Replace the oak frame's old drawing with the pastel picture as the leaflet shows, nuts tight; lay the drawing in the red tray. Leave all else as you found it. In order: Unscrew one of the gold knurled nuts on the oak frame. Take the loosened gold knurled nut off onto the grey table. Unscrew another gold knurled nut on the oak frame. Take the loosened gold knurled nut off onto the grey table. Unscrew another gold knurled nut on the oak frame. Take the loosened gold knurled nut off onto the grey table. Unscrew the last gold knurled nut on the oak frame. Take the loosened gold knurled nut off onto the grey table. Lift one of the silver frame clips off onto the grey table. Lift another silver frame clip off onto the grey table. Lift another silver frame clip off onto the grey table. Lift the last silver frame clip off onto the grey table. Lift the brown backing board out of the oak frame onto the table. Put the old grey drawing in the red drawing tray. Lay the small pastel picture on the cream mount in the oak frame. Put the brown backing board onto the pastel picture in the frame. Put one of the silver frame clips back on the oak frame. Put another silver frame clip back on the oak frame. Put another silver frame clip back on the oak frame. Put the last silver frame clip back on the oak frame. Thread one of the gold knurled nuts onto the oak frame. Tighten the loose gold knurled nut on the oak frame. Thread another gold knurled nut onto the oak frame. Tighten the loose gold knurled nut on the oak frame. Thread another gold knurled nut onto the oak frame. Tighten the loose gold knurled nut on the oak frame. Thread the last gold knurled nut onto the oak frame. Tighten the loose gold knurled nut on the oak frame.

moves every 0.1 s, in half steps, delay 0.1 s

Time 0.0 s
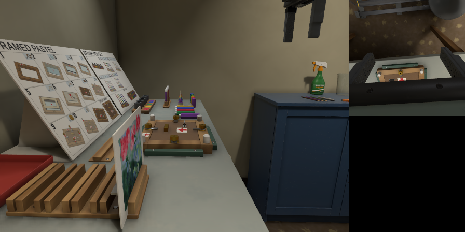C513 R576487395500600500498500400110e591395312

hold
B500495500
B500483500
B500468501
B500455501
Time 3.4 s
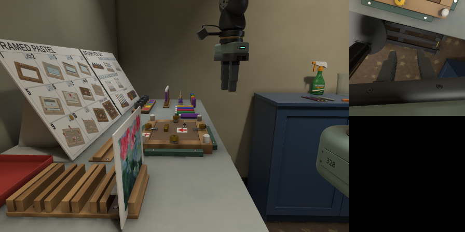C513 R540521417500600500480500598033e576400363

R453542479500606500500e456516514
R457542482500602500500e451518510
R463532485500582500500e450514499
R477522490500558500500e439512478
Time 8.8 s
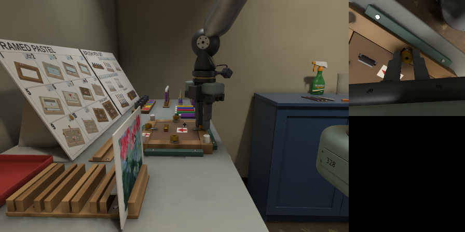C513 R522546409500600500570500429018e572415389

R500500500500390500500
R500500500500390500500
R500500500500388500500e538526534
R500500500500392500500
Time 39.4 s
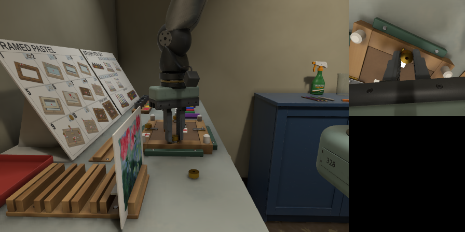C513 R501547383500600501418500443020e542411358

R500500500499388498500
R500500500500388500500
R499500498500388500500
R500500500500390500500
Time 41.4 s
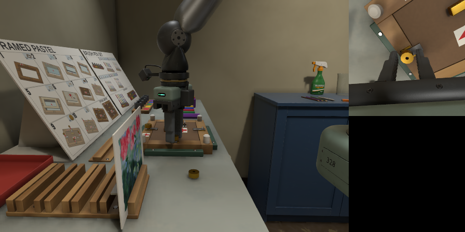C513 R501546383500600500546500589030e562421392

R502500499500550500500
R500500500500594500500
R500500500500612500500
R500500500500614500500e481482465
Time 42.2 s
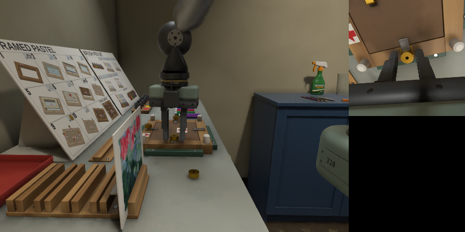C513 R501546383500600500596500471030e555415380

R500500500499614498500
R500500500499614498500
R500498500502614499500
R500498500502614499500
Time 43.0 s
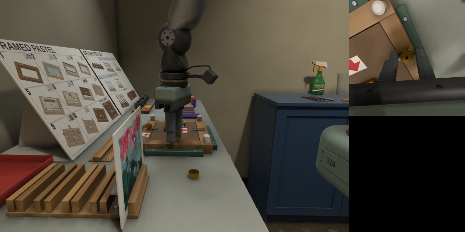C513 R501546383500600500452500412030e545411363

R500500500500614500500e483500473
R500500500500614500500
R500502500500614500500
R500502500500614500500
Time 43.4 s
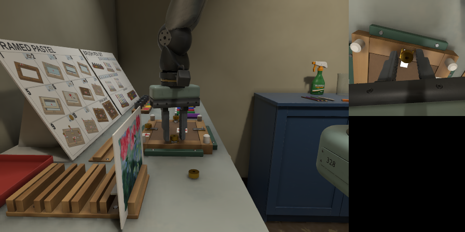C513 R501546383500600500402500482030e541411356

R500500500500616500500
R500498500500614500500
R500500500500614500500
R500500500500614500500
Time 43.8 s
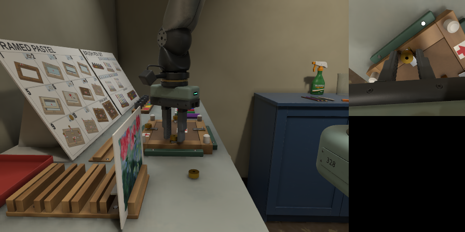C513 R501546383500600500424500565030e537412348

R500500500500614500500
R500500500502614499500e480510465
R500502500502614499500
R500500500500610500500
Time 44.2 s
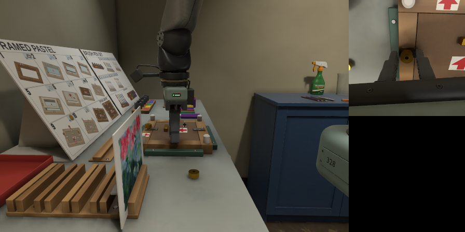C513 R501546383500600500502500600030e532414340

R500500500500588500500
R500500500500560500470
R500500500500530500500
R500500500500508500500
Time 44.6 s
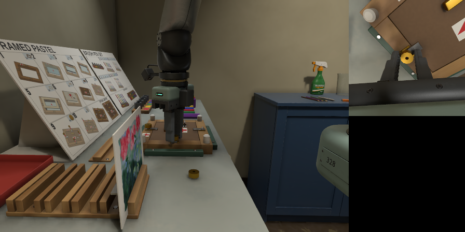C513 R501546383500600500558500582020e528417334

hold
R500500500500500500500
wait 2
R502500499500450500500
R502500499500400500500
R502500499500386500500
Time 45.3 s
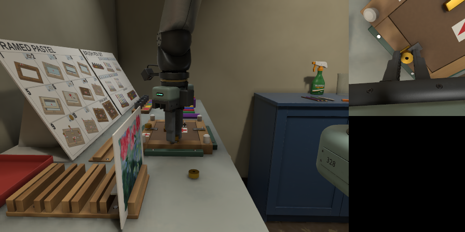C513 R501546383500600500546500589020e529416335

R502500499500386500500
R502500499500384500500
R500500500500384500500
R500500500500384500500
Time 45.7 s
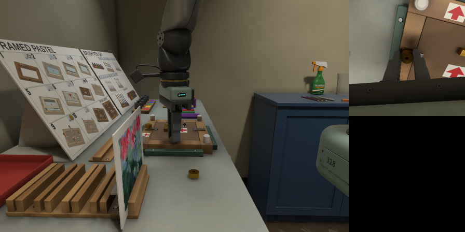C513 R501546383500600500460500592020e534413343

R500500500500384500500
R500500500500384500500
R500500500499386498500
R500500500499386498500e523498540
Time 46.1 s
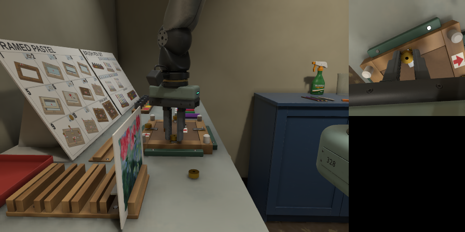C513 R501546383500600500403500526020e538411351

R500500500500386500500
R500500500500386500500
R500500500500386500500
R500500500500386500500
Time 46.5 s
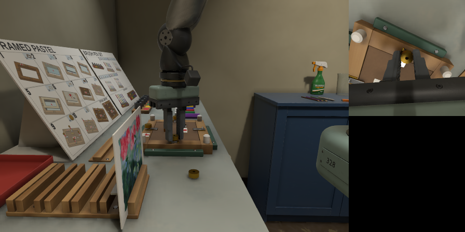C513 R501546383500600500419500442020e543411359

R500500500499386498500
R498500501499386498500
R497500499500384500500
R499500498498386501500
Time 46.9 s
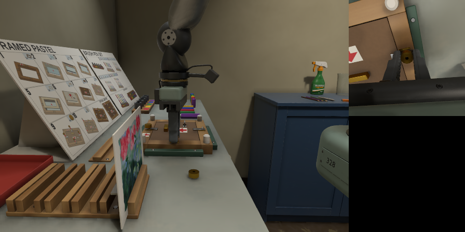C513 R501546383501600500494500400020e547411366

R499500498498386501500
R499500498498386501500
R499500498498386501500
R499500498500386500500
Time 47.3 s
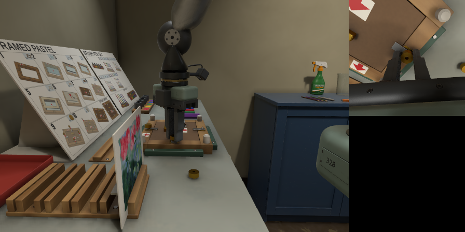C513 R501546383500600500574500432019e552413374

R499500498500384500500e523516544
R499500498498384501500
R499502498497386499500
R499502498500386500500
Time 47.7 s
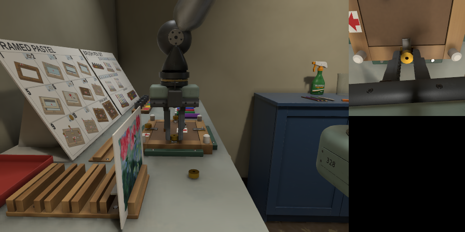C513 R501546383500600500599500515019e557416383

R499500498500390500500
R501500497498412501500
R501500497498440501511
R502500499500470500500
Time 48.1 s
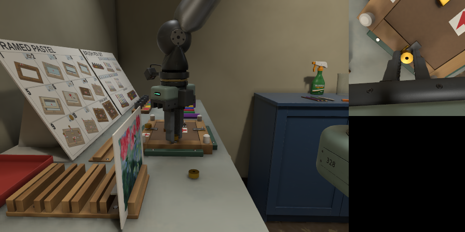C513 R501546383500600500559500581019e561420391

hold
R500502500497500499500
R500502500497508499500
R500500500500550500500
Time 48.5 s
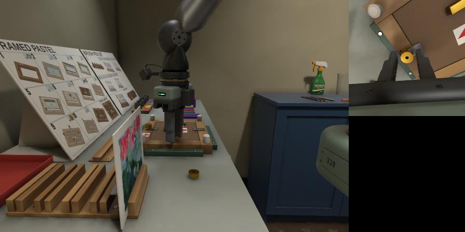C513 R501546383500600500547500588030e562421392

R500500500502594499500
R499500498500612500500
R500500500500614500500
R500500500500614500500
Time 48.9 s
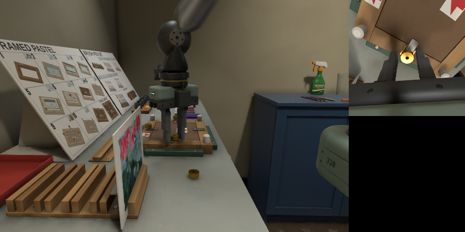C513 R501546383500600500588500547030e558417386

R500500500500614500500
R500498500502616499500e481488465
R500498500502614499500
R500500500500614500500
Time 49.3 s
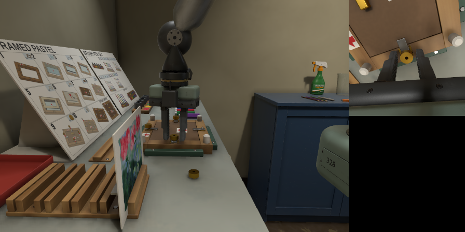C513 R501546383500600500592500461030e554414377

R500500500500614500500
R500500500500614500500
R500500500500616500500
R500500500500616500500
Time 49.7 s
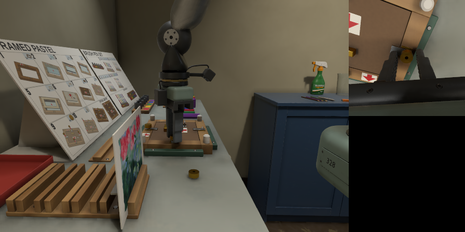C513 R501546383500600500528500404030e549412369

R500500500500614500500
R500500500500614500500
R500500500500614500500
R500500500500614500500
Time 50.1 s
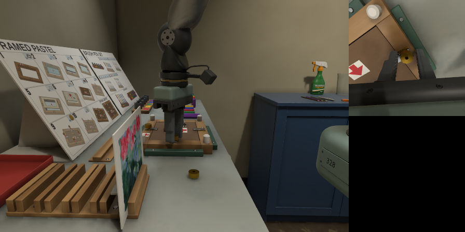C513 R501546383500600500443500418030e545411361

R500500500500614500500
R500500500500614500500
R500500500500614500500
R500500500500614500500
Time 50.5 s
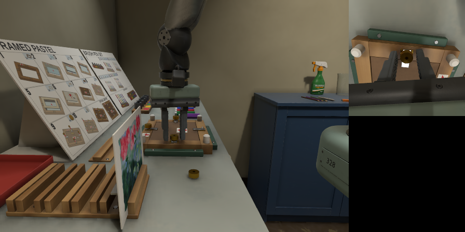C513 R501546383500600500400500493030e540411354

R500500500500614500500
R500500500500614500500e482506471
R500500500500614500500
R500502500500614500500
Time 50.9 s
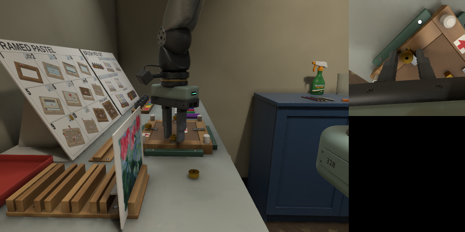C513 R501546383500600500432500573030e536412346

R500502500500614500500
R500500500500614500500
R500500500502610499500
R500500500502588499500
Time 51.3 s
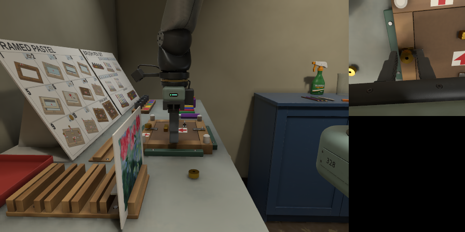C513 R501546383500600500514500599030e531415338

R500500500500560500470
R500500500500530500500
R500500500
R500500500500500500500
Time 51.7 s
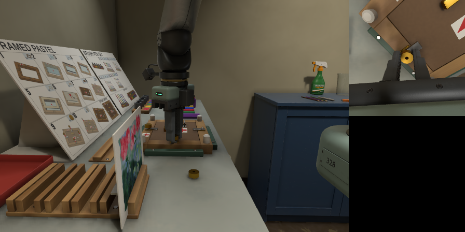C513 R501546383500600500559500581019e528417333

hold
hold
R500500500500450500500
R500500500500402500500
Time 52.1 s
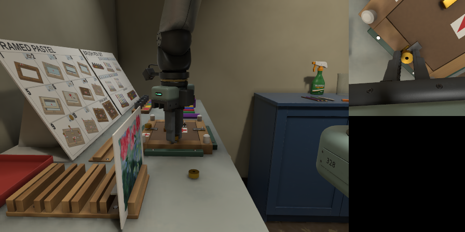C513 R501546383500600500559500581019e528417333

R500500500500386500500e526482545
R500500500500384500500
R500500500498386501500
R500500500499386498500
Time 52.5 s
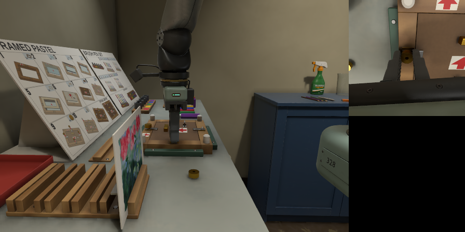C513 R501546383500600501481499598018e533414341

R500500500499384498500
R500500500498386501500
R500500500498386501500
R500500500500386500500
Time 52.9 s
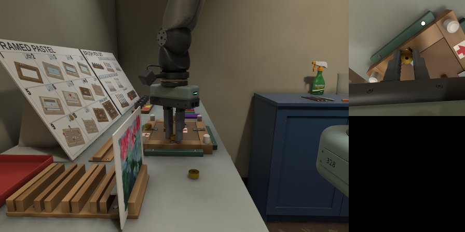C513 R501546383500600500412500547018e538412349

R500500500500386500500
R500500500500386500500
R500500500500386500500
R500500500500386500500
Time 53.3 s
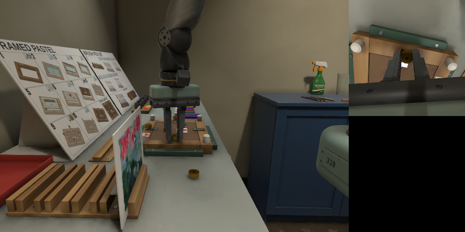C513 R501546383500600500408500461018e542411356

R500500500500386500500
R500500500499384498500
R500500500500384500500e521504541
R500500500500386500500
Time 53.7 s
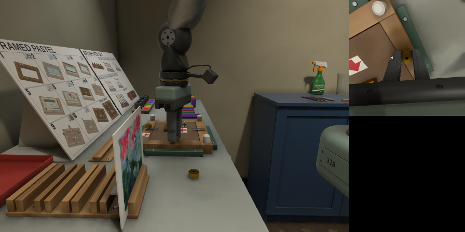C513 R501546383500600500472500404018e546411364

R500500500500386500500
R499500498500386500500
R499500498500386500500
R499500498500386500500
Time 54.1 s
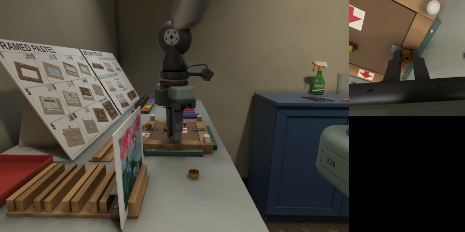C513 R501546383500600500557500418018e551412372

R499500498500386500500
R499500498500386500500
R499500498499386498500
R499500498499384498500e527522547
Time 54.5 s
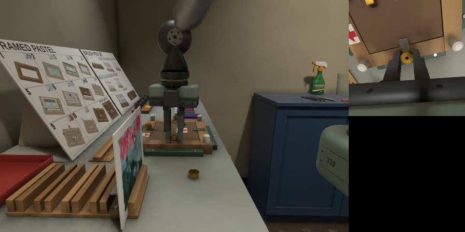C513 R501546383500600501600500492018e555415380

R499500498498384501500
R499500498498390501500
R500500500500414500500
R500500500498440501512
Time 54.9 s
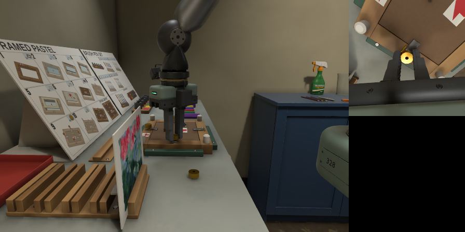C513 R501546383500600501570499572018e561419389

R500500500498470501500
R502502499500492500500
hold
R500500500499508498500
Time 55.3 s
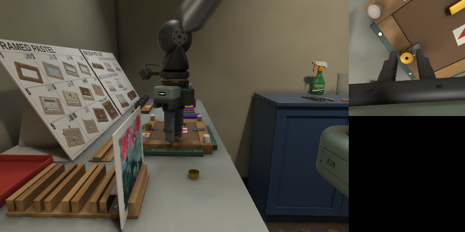C513 R501546383500600500547500588030e562421392

R500500500499550498500
R500500500500594500500
R499500498500612500500
R500500500500614500500
